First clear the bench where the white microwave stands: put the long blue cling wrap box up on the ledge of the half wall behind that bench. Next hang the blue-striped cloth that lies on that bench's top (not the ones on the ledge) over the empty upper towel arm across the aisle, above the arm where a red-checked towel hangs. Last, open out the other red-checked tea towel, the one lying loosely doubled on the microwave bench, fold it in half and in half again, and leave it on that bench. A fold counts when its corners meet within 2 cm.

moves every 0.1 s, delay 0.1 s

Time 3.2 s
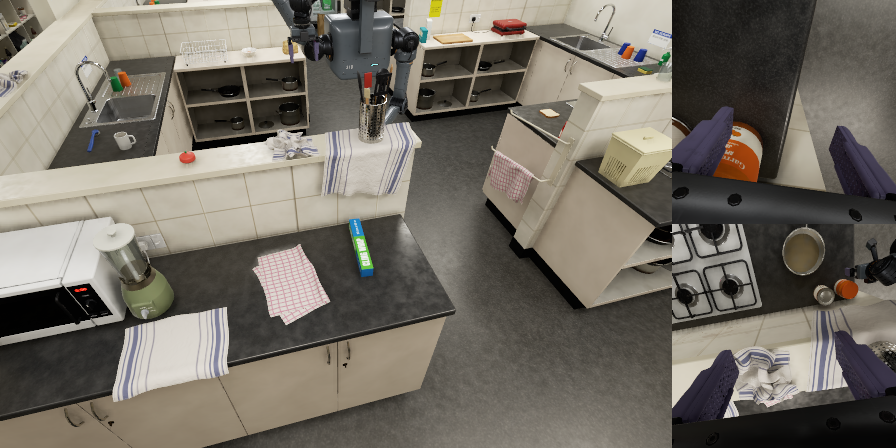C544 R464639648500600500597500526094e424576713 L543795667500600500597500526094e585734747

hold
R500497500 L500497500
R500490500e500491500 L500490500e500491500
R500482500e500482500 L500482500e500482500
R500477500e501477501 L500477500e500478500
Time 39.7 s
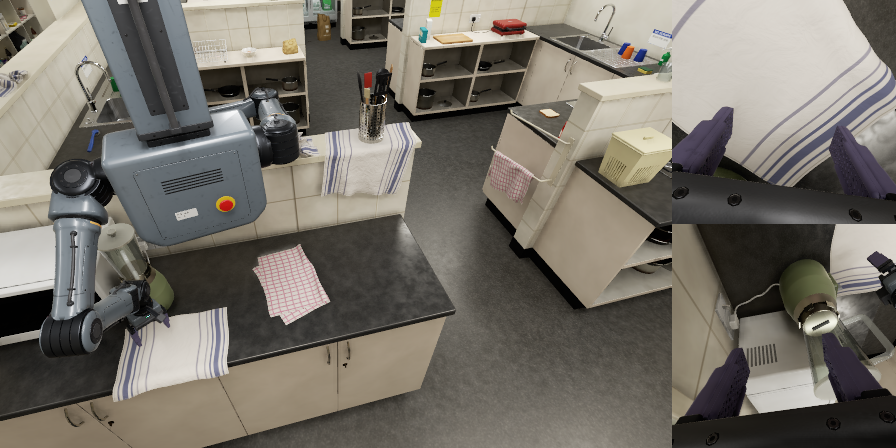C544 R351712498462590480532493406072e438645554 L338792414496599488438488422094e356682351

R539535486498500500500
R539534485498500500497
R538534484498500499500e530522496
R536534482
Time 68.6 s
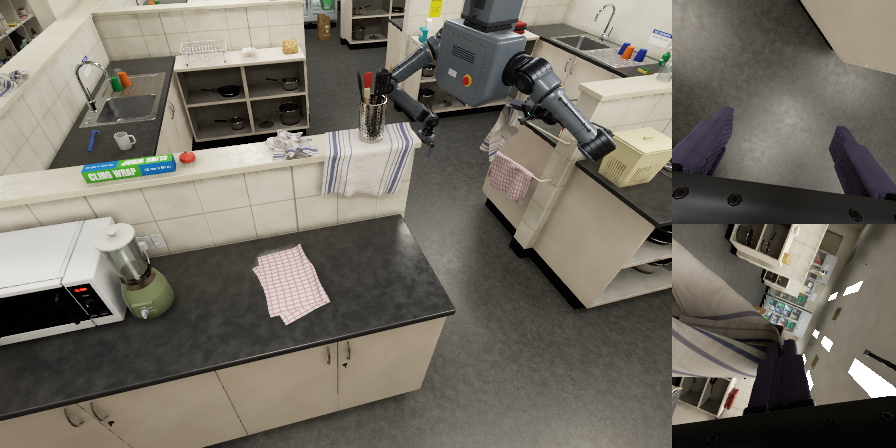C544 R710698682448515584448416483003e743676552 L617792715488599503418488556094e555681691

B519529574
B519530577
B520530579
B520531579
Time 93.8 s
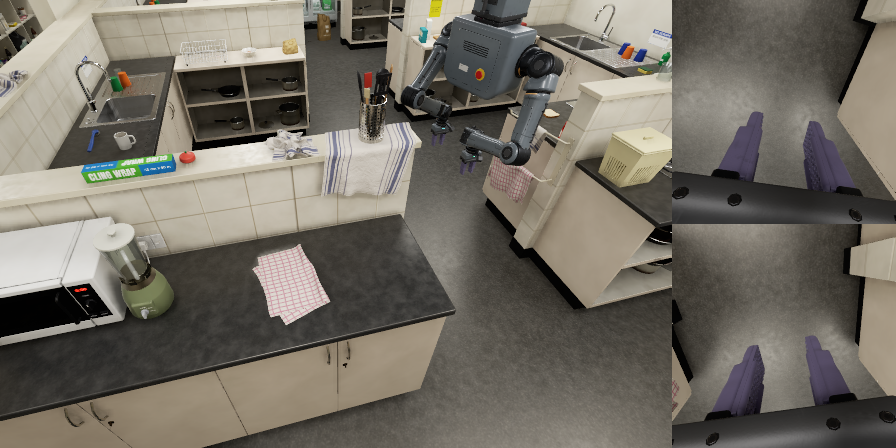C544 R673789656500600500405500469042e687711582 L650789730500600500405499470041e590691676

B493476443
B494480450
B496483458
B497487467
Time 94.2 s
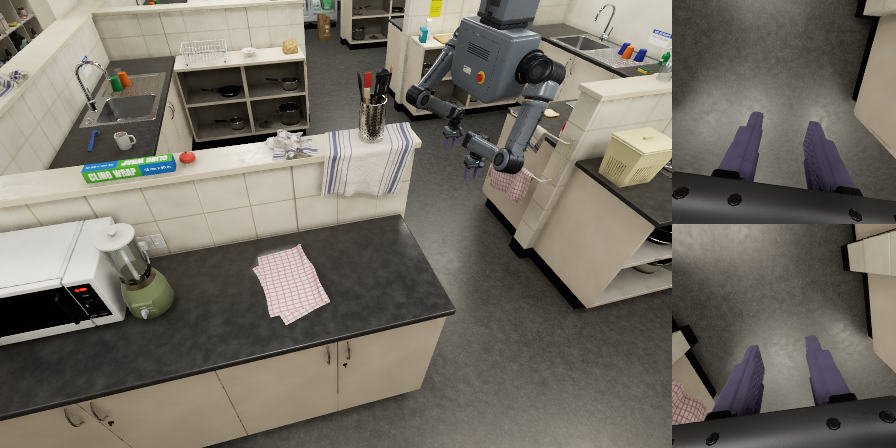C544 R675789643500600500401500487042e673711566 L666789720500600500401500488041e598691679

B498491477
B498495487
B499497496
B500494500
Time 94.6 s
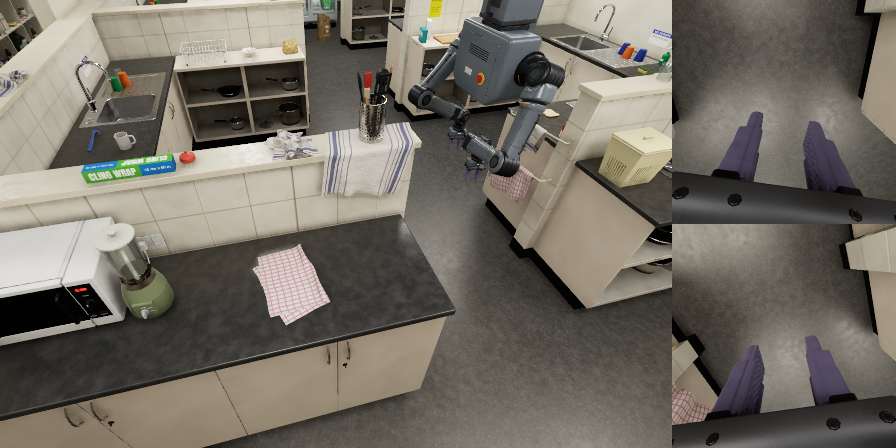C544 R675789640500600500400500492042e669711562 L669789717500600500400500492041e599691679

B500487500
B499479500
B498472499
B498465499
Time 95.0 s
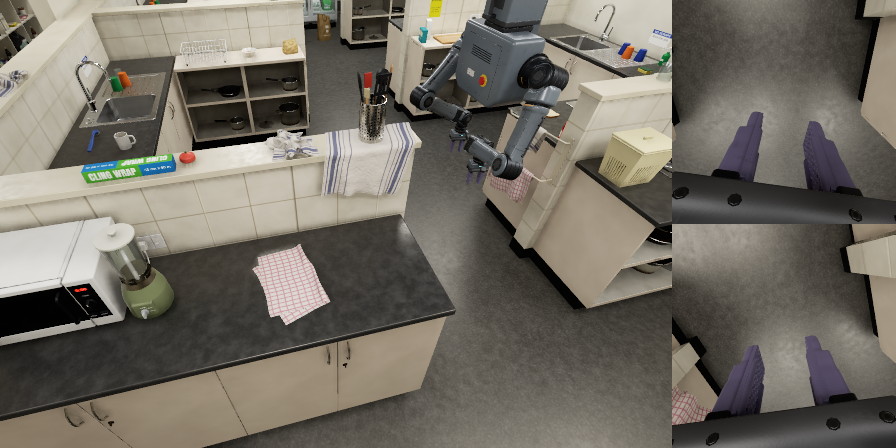C544 R677789632500600500400500492042e671711554 L671789709500600500400500492041e602691670

B497458499
B497452498
B497447498
B497443498
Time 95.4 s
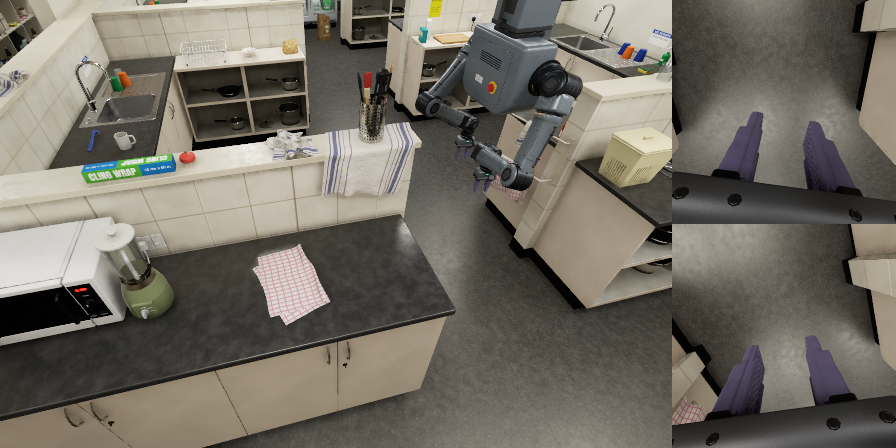C544 R682789611500600500400500493042e676711534 L676789689500600500400500493041e607691650

B496439498
B496435498
B496432498
B496431498
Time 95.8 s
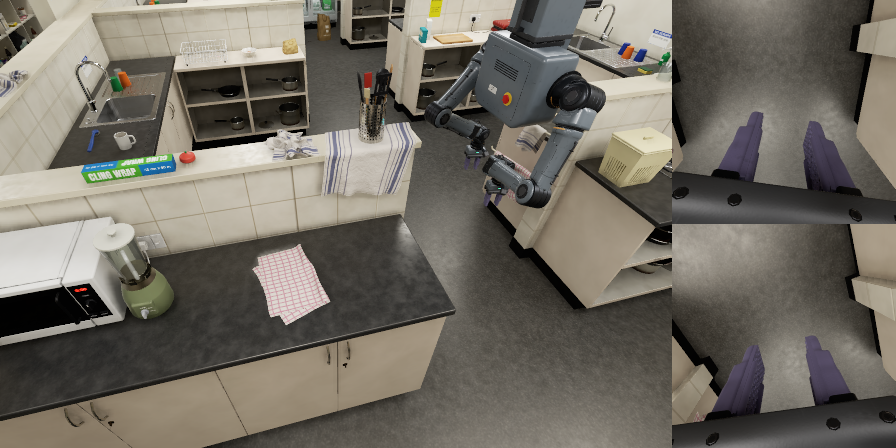C544 R688789583500600500400500493042e682711506 L683789661500600500400500494041e613691623

B496430498
B496430498
B496431498
B496433498
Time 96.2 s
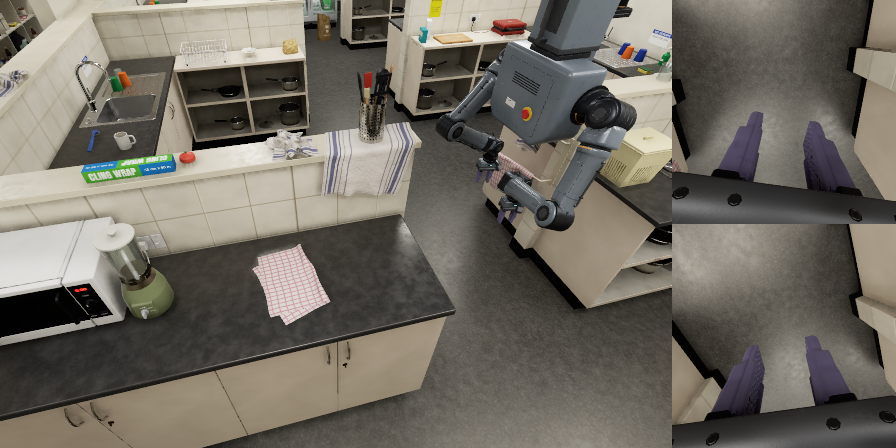C544 R695789553500600500400500494042e688711476 L691789630500600500400500494041e620691593

B496435498
B496438499
B496442499
B497447498
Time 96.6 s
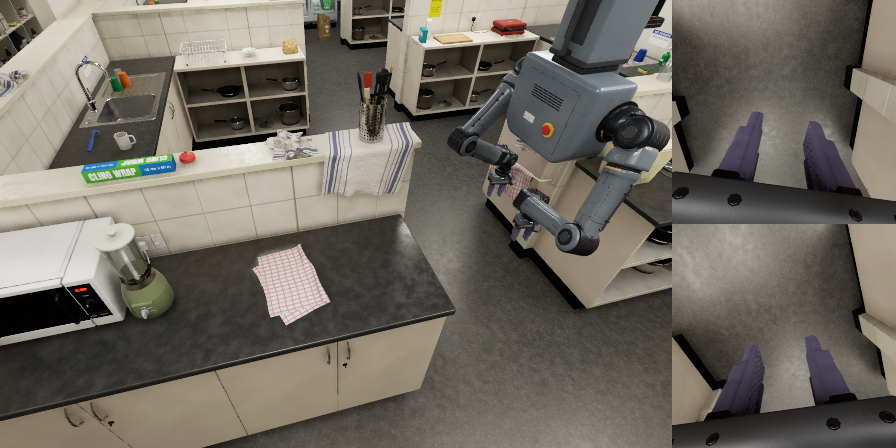C544 R701789526500600500400500494042e694711449 L697789603500600500400500495041e626691566

B497452498
B497458499
B498464499
B499471499
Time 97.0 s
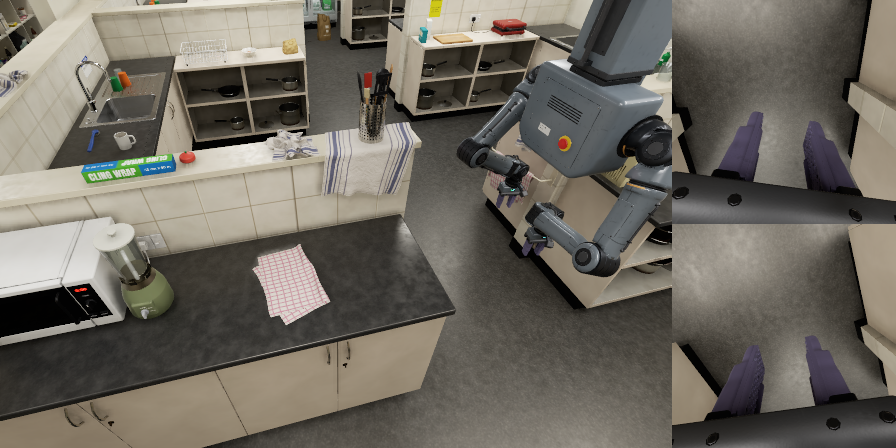C544 R704789509500600500400500495042e696711434 L701789586500600500400500495041e630691552

B499478499
B499486500
B499494500
hold
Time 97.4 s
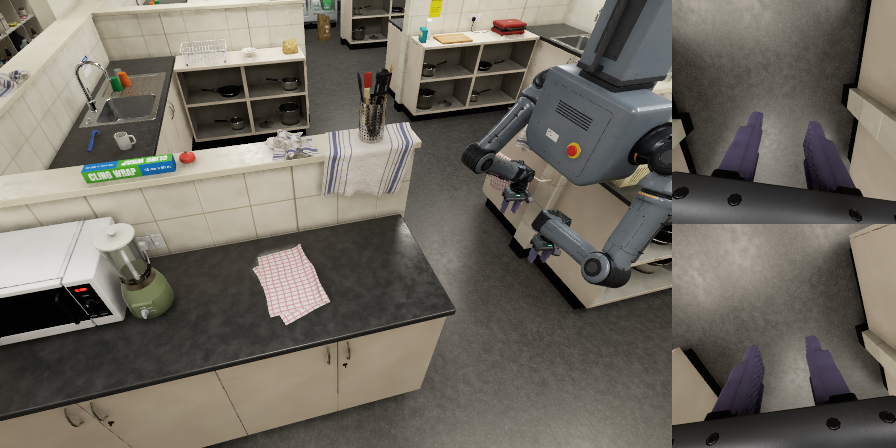C544 R706789500500600500400500495042e698711423 L703789577500600500400500495041e632691541

hold
hold
hold
hold
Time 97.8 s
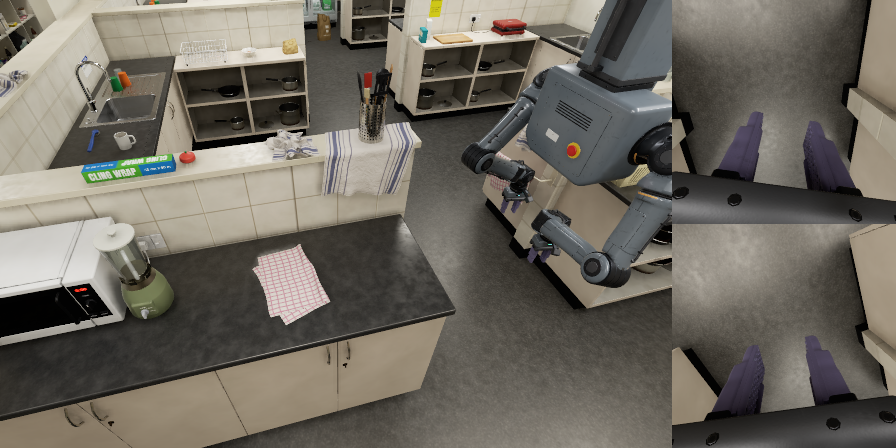C544 R706789501500600500400500495042e698711424 L703789578500600500400500495041e632691542

B497500500
B493501501
B489502501
B485502502
B480503502
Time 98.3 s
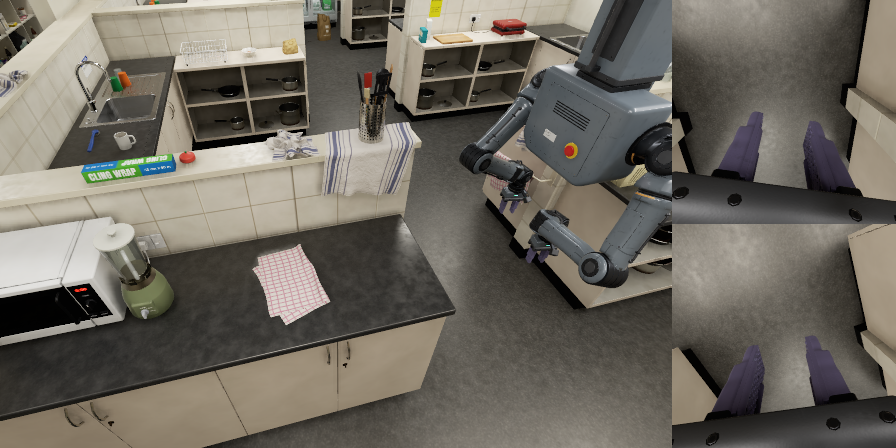C544 R704789500500600500400500495042e696711423 L700789577500600500400500495041e629691541

B476503503
B473504503
B469504503
B465505504
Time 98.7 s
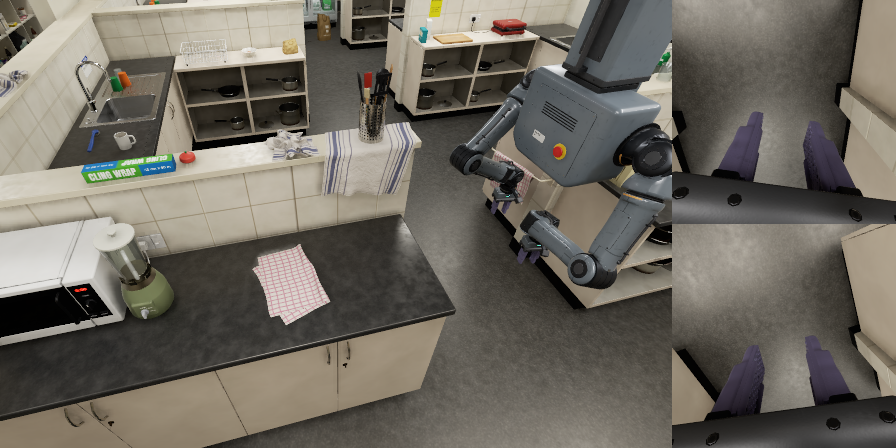C544 R692789499500600500400500494042e683711421 L688789576500600500400500494041e615691539

B461505505
B458506505
B455506505
B451507505
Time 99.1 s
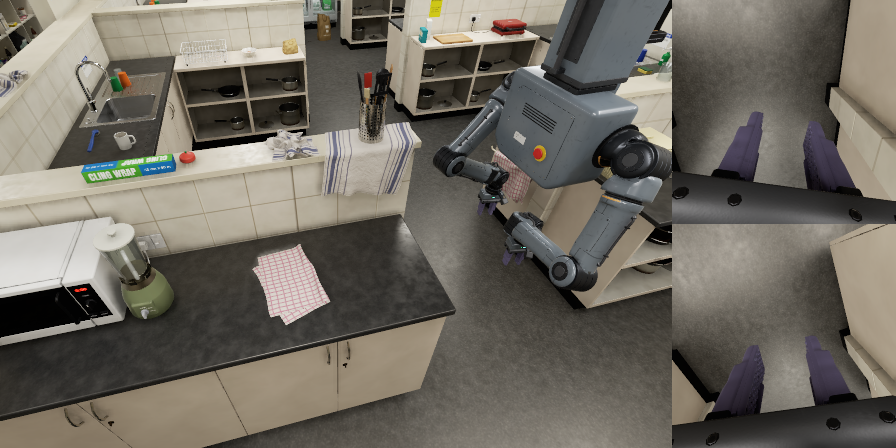C544 R674789496500600500400500492042e666711419 L669789573500600500400500493041e596691535

B448507506
B445507506
B442508506
B440508507
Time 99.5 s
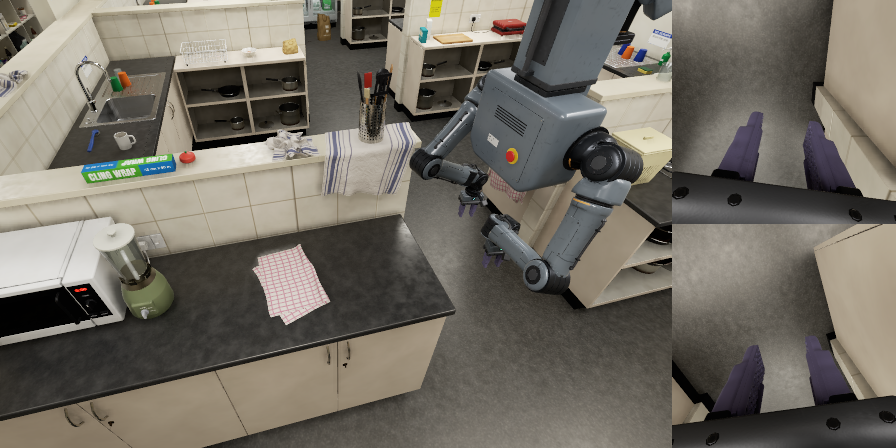C544 R651789493500600500400500491042e643711415 L644789570500600500400500491041e571691530

B438509507
B435509507
B434509507
B432509508
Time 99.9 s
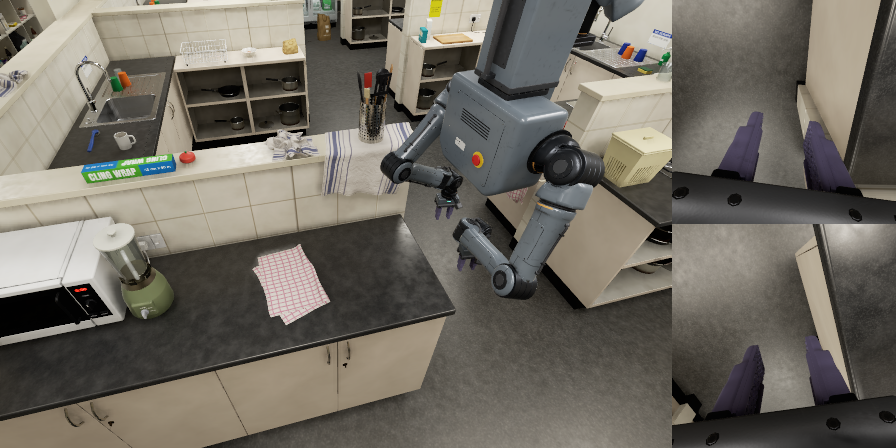C544 R623789488500600500401500488042e617711410 L614789565500600500401500489041e543691523

B430509508
B429509508
B428510508
B428510508
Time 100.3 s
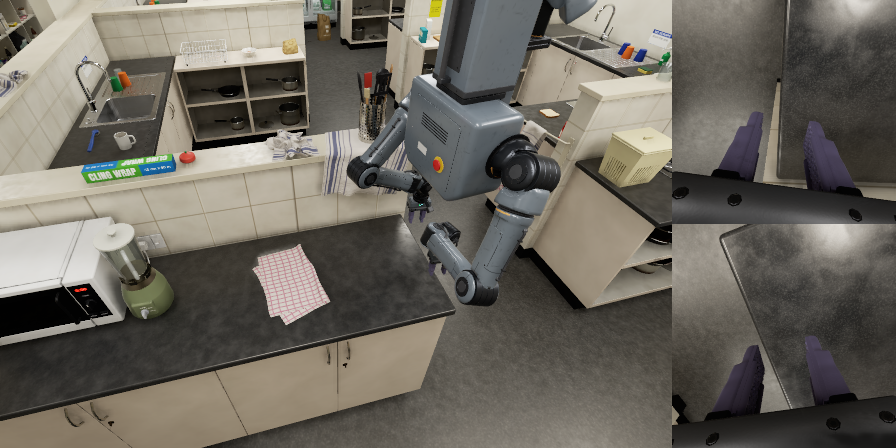C544 R592789482500600500401500486042e588711404 L582789558500600500401500486041e511691515

B427510508
B426510508
B426510508
B426510509
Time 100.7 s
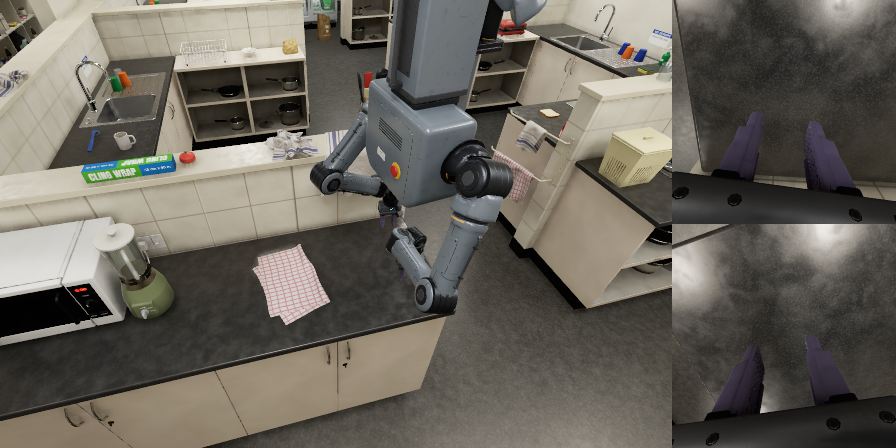C544 R561789475500600500401500484042e558711396 L548789551500600500401500484041e478691506

B427510509
B428509508
B429509507
B430509508
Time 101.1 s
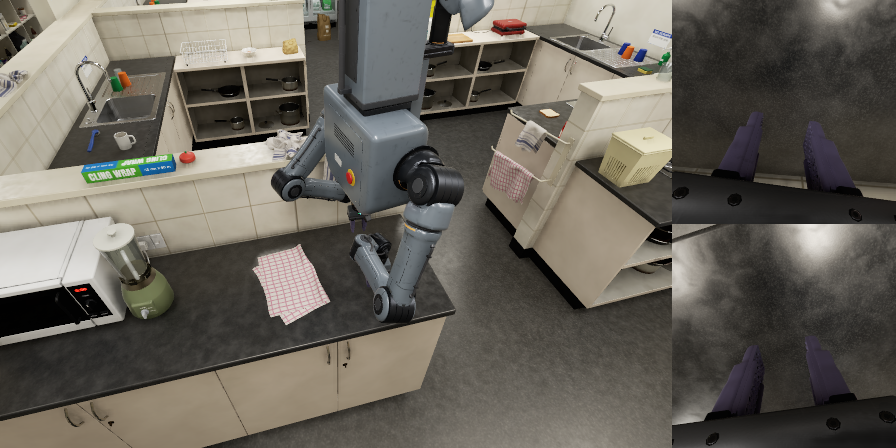C544 R533789468500600500402500481042e536711390 L519789544500600500402500482041e454691498

B431510508
B433510508
B434509507
B436508507
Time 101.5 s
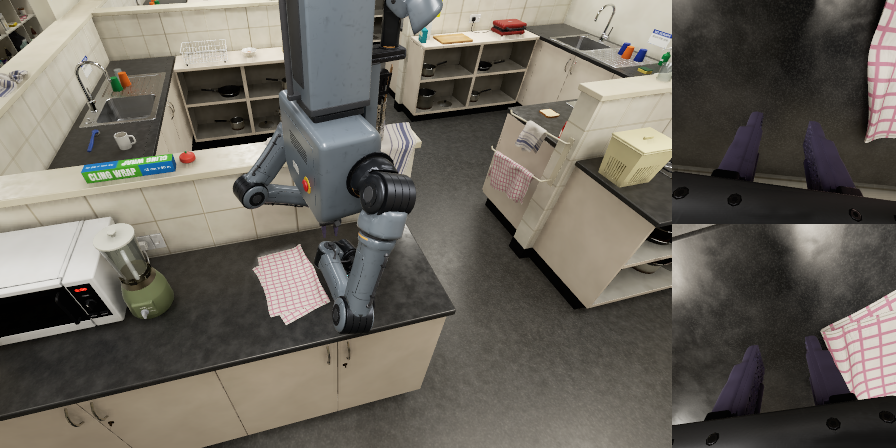C544 R500789459500600500402500479042e501711380 L483789534500600500402500479041e416691486

B439508507
B442508507
B444508506
B447507506
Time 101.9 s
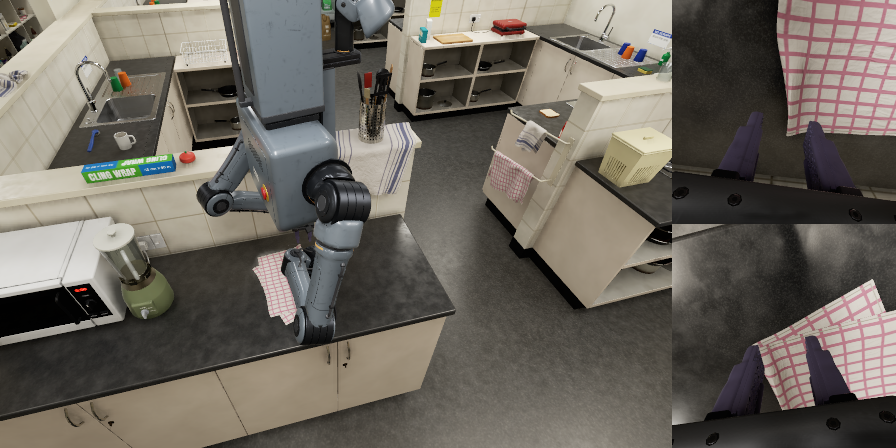C544 R477789452500600500403500477042e483711375 L459789527500600500403500477041e396691479

B450507505
B453506505
B456506505
B460506505
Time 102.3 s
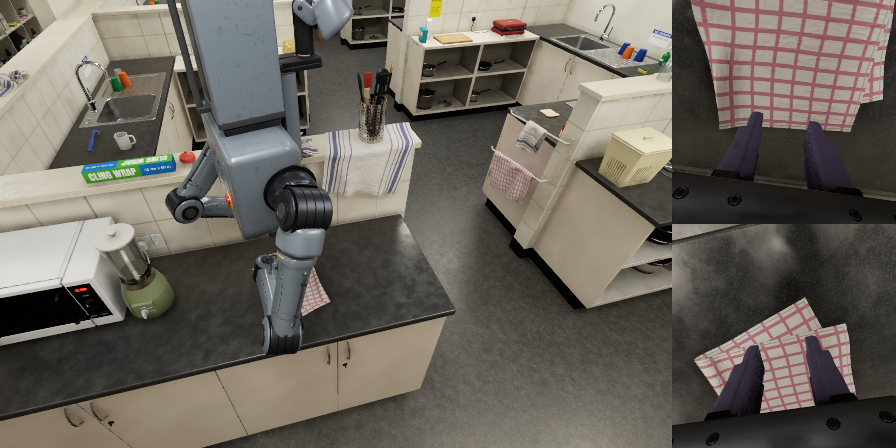C544 R453789444500600500403500475042e459711366 L434789519500600500403500475041e370691468

B463505504
B467504504
B471504503
B475504503
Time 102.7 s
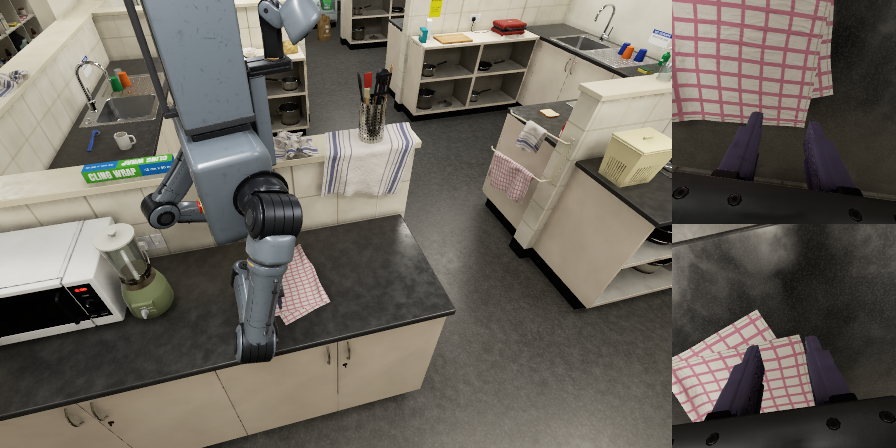C544 R439789439500600500403500474042e448711363 L419789514500600500403500474041e358691464

B479503502
B483502502
B487502501
B491501501
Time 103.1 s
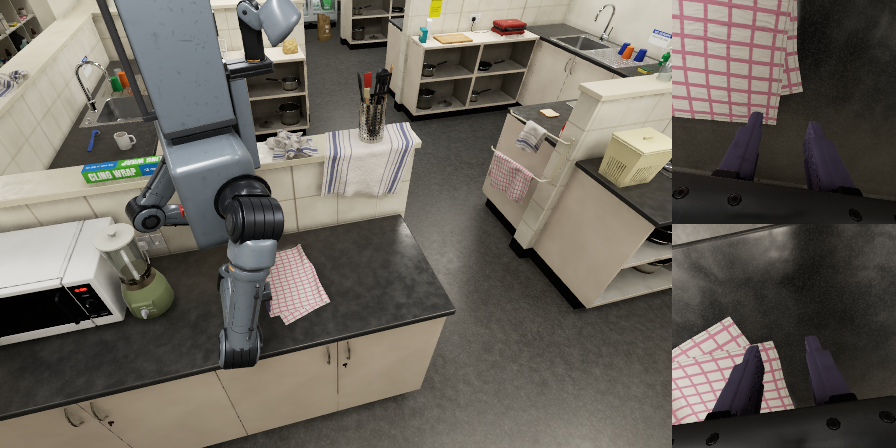C544 R430789436500600500404500473042e438711359 L409789510500600500404500473041e348691459

hold
hold
hold
hold
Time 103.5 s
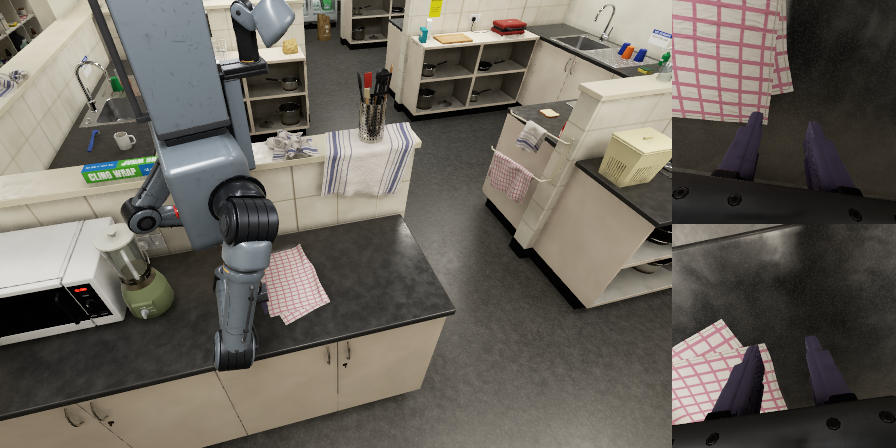C544 R428789435500600500404500473042e438711359 L408789510500600500404500473041e347691459

hold
hold
R506511509500499499500 L504511508500499499500
R513523518500498498500 L509523516500498499500
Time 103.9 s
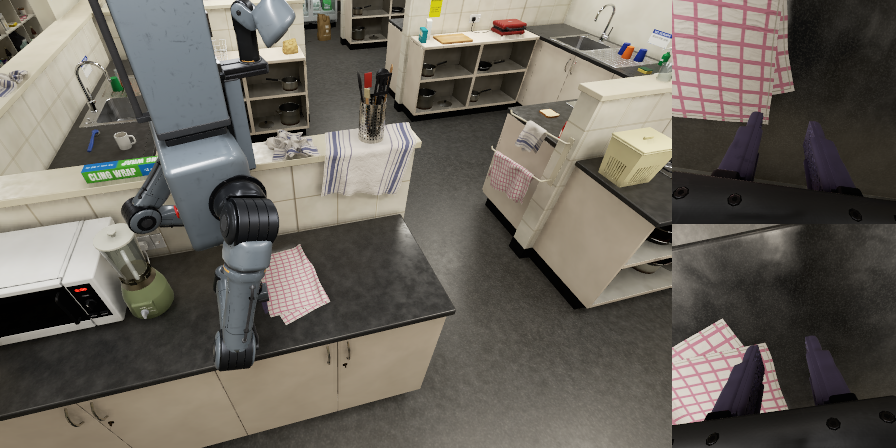C544 R429789436500600500404500473042e437712360 L408790510500600500404500473041e349692459

R518530524501497497500 L512529521501497498500
R517531524501497498500 L511530521501497498500
R513527519501498499500 L508526516501498499500
R510522514501499499500 L506521511501498499500
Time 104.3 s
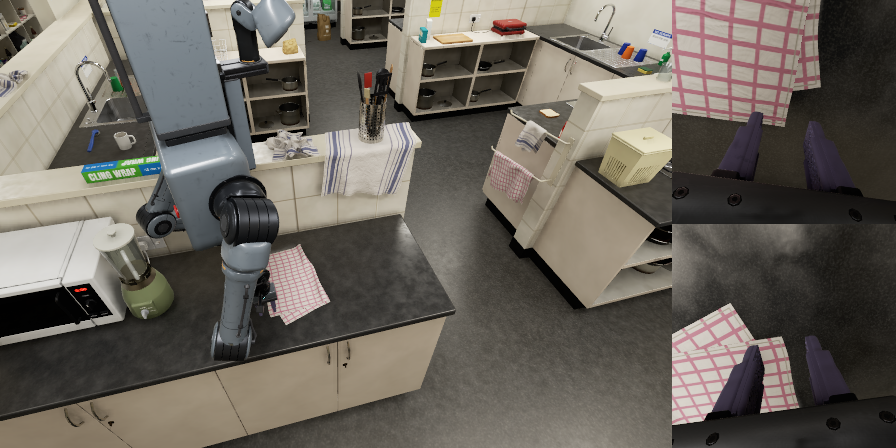C544 R435802446504600501405504469042e433713368 L413802519503600501405503469041e357701464

R505518507501499499500 L502518506
R502516502 L501517502
R500515501 L501516501
R500514500 L500514500
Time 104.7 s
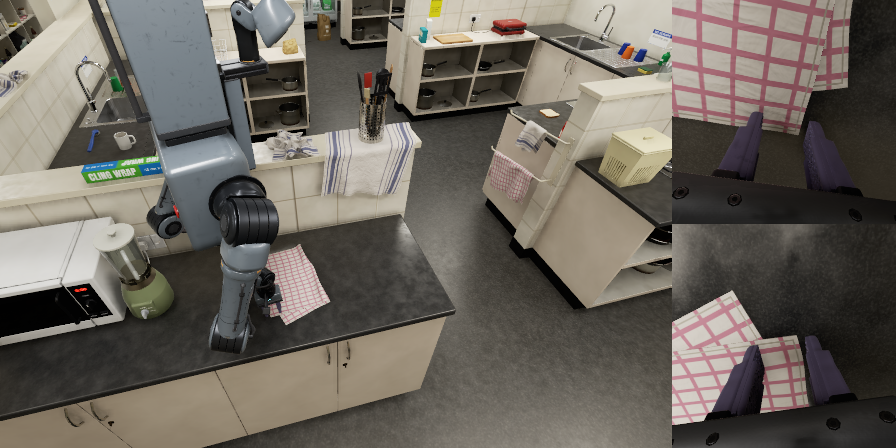C544 R437810449505600502405505468042e431714372 L414810521503600501405503468041e360705467

R500508500 L500507500
L500503499
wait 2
R500504499500500500492 L500503499500500500492
hold
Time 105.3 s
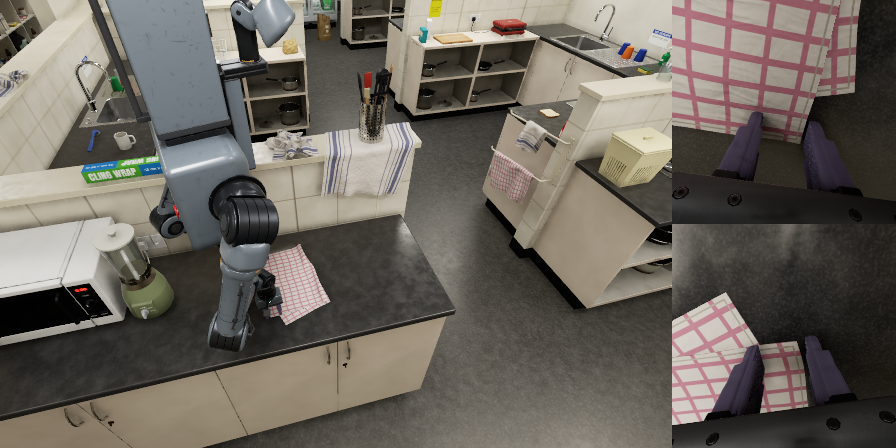C544 R437812449505600502405505468042e431714372 L414813521503600501405503468041e361705468

hold
R501504499
hold
R500504498499500500497
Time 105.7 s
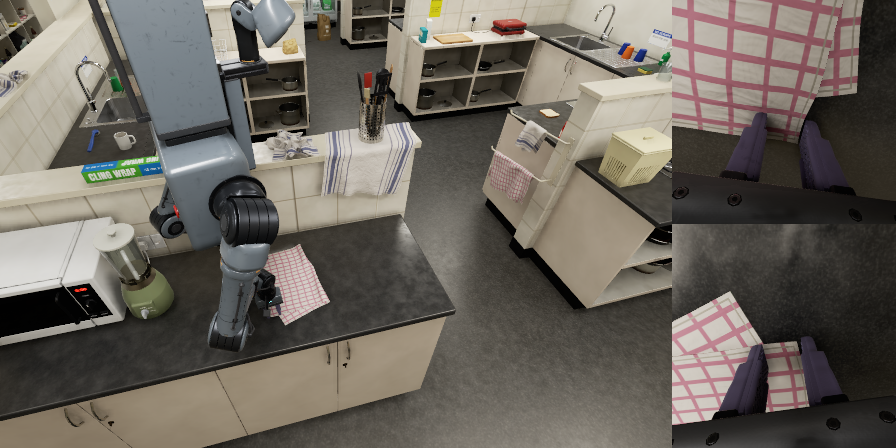C544 R437812449505600502405505468034e431714372 L414813521503600501405504468034e361705468

hold
hold
R500504498500500500492 L500503499500500500490
R502504499 L502503499
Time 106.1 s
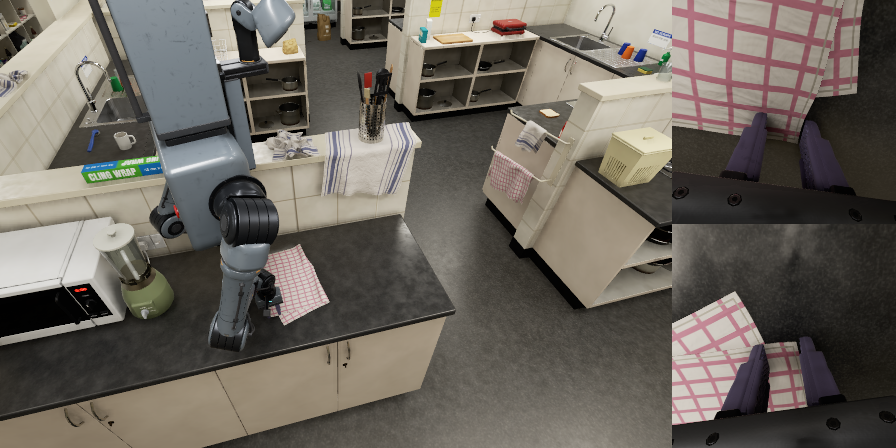C544 R438812449506600502405506468026e431714372 L414813522504600501405504468025e361705468

R504504498500500500490 L503503499500500500490
R506504499500500499500 L505503500500500499490
R507504498500500498491 L505503500500500499492
R508504499500500498500 L506503500501500499493
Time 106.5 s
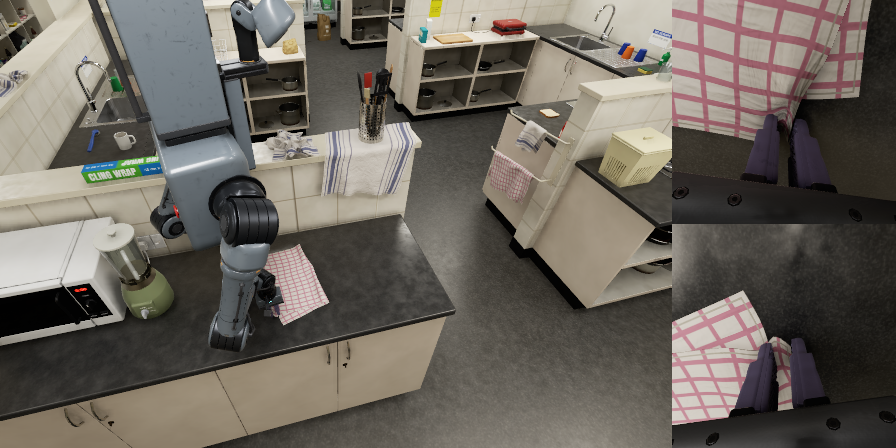C544 R439812450508600503406508468007e432714372 L416812522505600502405506468005e362705468

R506504498499500498495 L504503499501500498495
R507504498 L506503500501500497500e499500502
R506504498 L506503500501500497500
R507504498 L505503500
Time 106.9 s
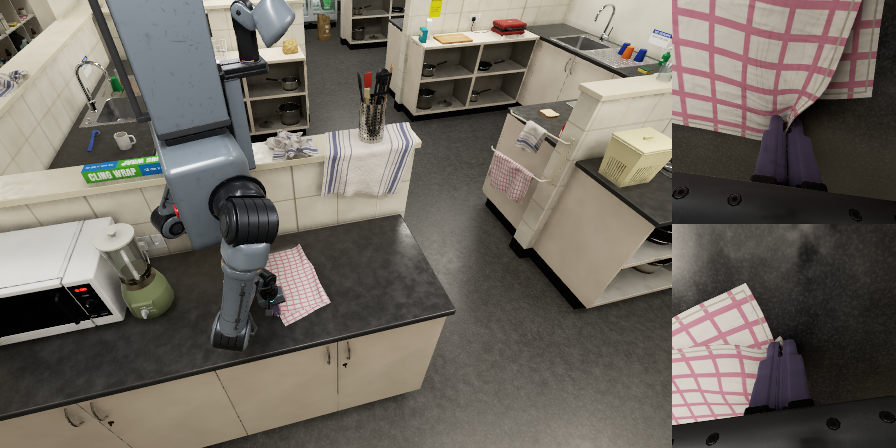C544 R441812450509600503406510468002e433714373 L418812523509600503406509468002e362705468

R506504498 L504503499
L503503499
hold
hold
R511495498501500499500 L510494499500501499500
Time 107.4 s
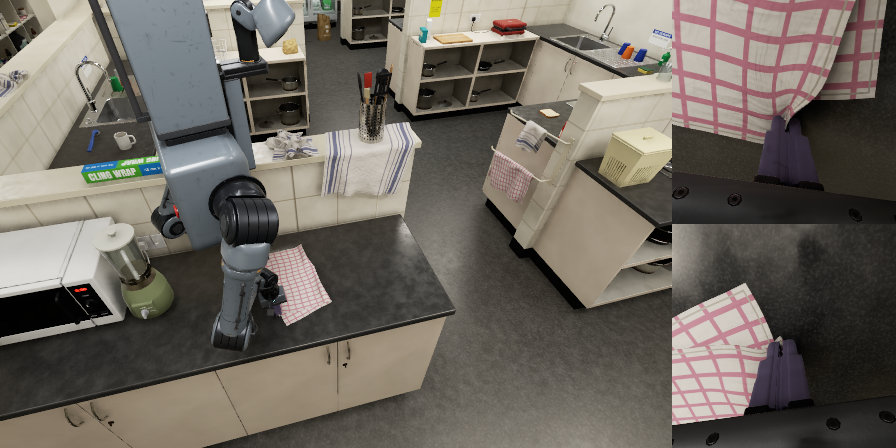C544 R442812450509600503406510468002e433714373 L419812523509600503406510468002e362706468

R519486498503499498500 L519484499501501498500
R523478500505499497500 L525477499501502497500
R521476502505499497500 L523476500501502498500
R517480502504499497500 L519480500501502498500
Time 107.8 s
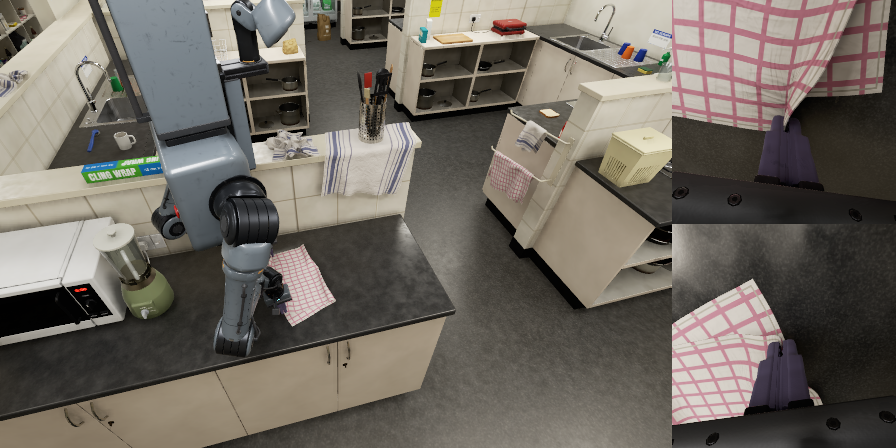C544 R450805450512599509406514468002e437714366 L427805522512599504405513471002e362705467

R513486501503499498500 L515486500501502498500
R506493500 L507493500
R502498500
hold
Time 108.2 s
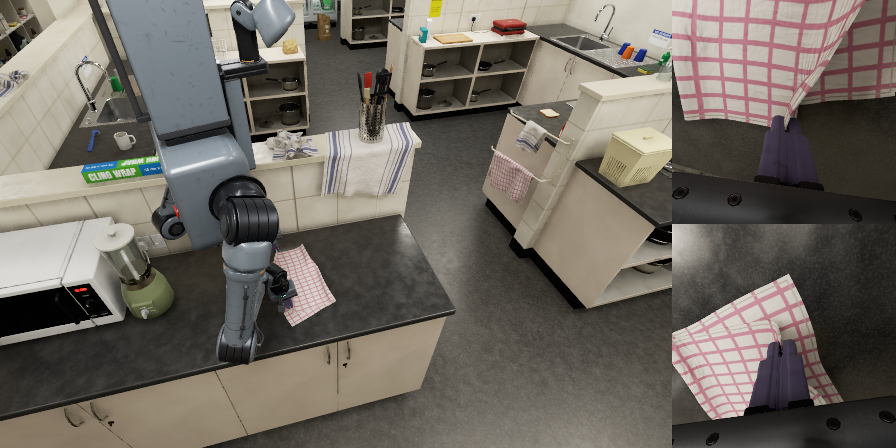C544 R454800451514598512407517467002e438713364 L432800523514599505405515473002e363705467

hold
hold
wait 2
R511488501502499498500 L512488500500501498500
R522475502505498497500 L525474500501502497500
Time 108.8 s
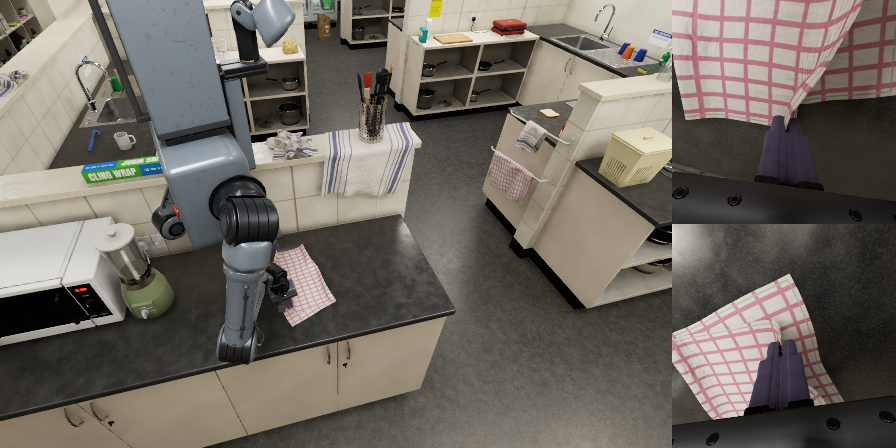C544 R454800451514598512407517467002e438713364 L432800523514599505405515473002e363705467

R532467501507498496500 L536466499501503496500
R534463502508497495500e509494480 L538463500501504496500
R535460504508497495500 L540461501502504495500
R536460505508498495500 L540460502502503494500
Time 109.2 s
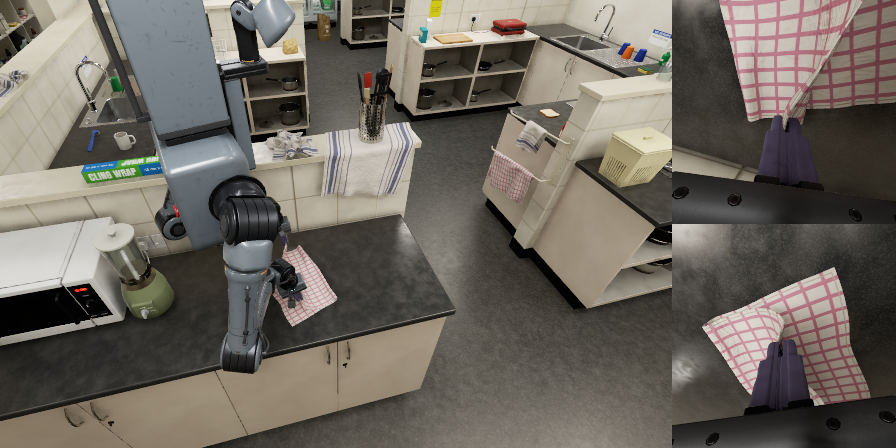C544 R468784452519595524410527466002e444711354 L448784523521598506405522478002e365708470

R537461504507499493500 L540460502502502493500
R537461505507499493500 L540461503502502493500
R538461507508499492500 L540461504502502493500
R539461507508499492500 L541460505502501493500
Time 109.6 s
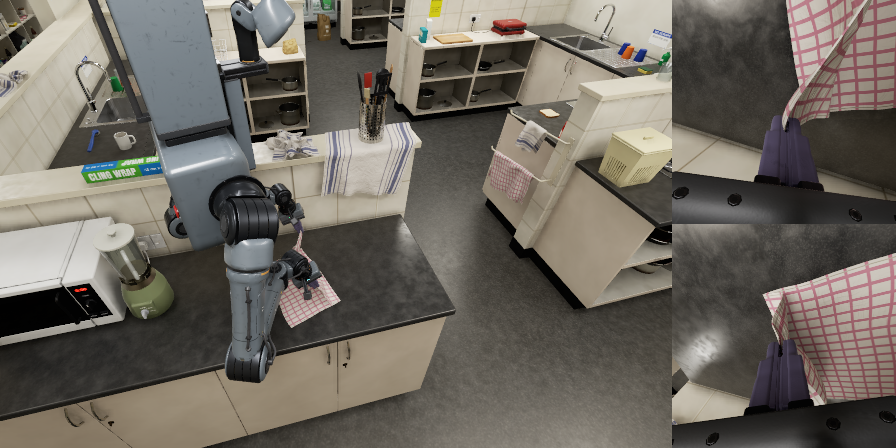C544 R483768454526591533413537467002e449709350 L463768524529595508407530481002e369711474

R539460507508500491500 L540460506502500492500
R539460508508500490500e509499498 L540460507502501491500
R539461508508501490500 L541461507502500491500
R539461509508501490500 L541461508502499491500
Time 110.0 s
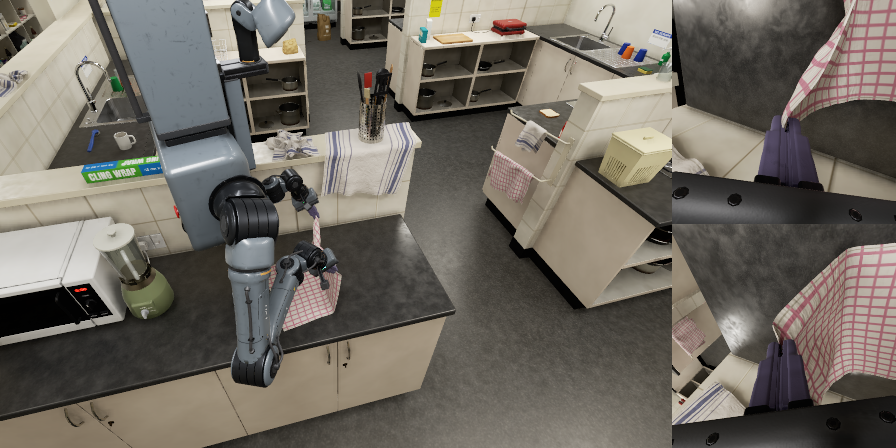C544 R502749458539580545420554473002e454708348 L483748527542590511411543484002e381717484

R540461510508502489500 L540460510502499490500
R541460510508502489500 L540460509502499490500
R541460510507502489500 L540461510503498490500
R540460510508502489500 L541460511503498489500
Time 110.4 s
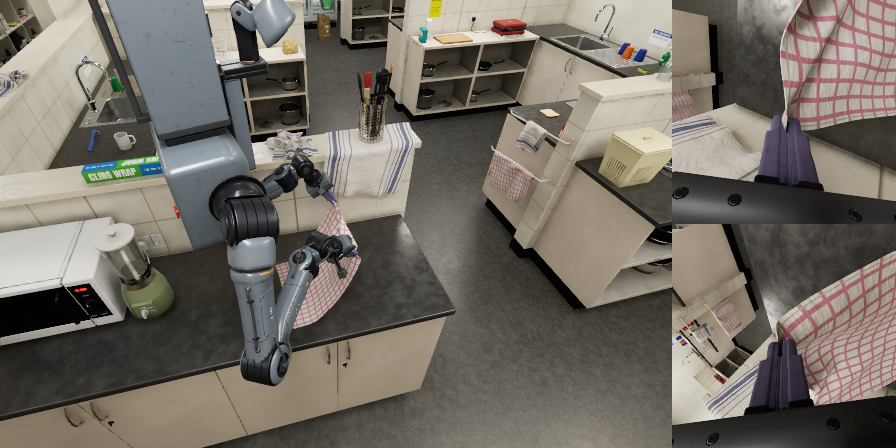C544 R517733462551569552428567481002e460709350 L499733531553584514418554484002e392719490

R541461510509502489500 L541461510503498489500
R543462510510501490500 L542462509503497489500
R543463512512500492500 L543463512504497488500
R543465511513500493500 L544464511504496488500e528492534
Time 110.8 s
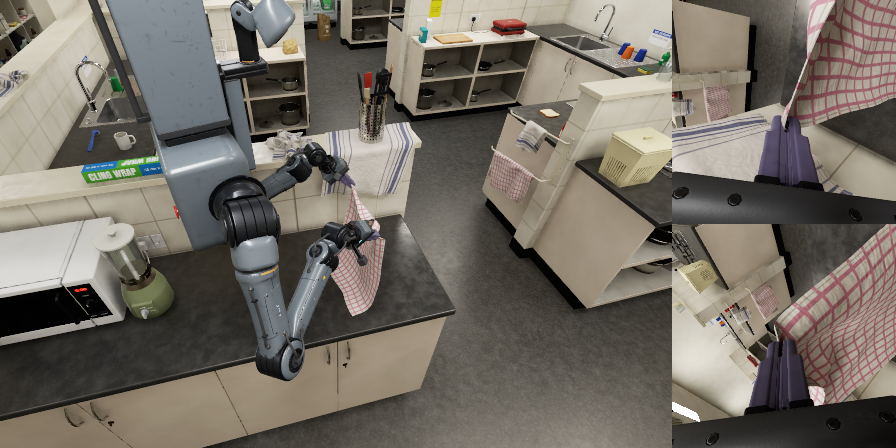C544 R538714468562550560440580495002e471710355 L519714537566572521430569484002e409718504

R543468509514499495500 L543468510505495488500
R540471510514498497500 L540471512505495488500
R532478507511499498500 L532478507504496490500
R523485505508499498500 L522485505503497493500
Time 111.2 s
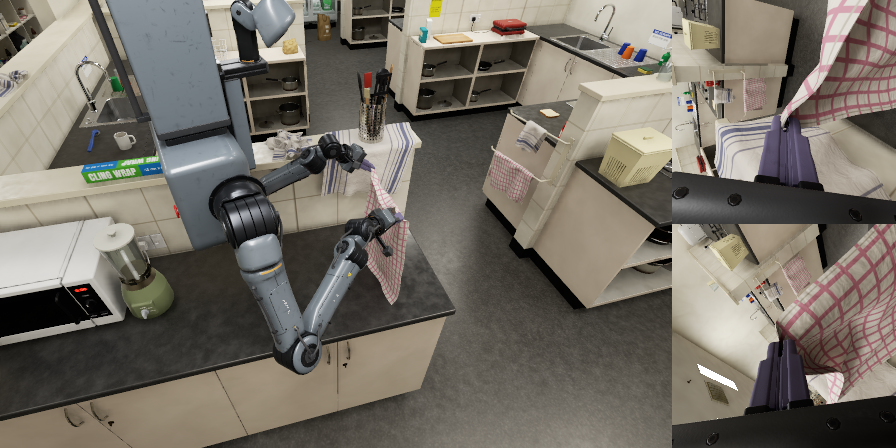C544 R554701472564535569445583509002e478709358 L536701541574560530442580485002e417714517

R511492503505499499500 L511492504502498496500
R504497500
hold
hold
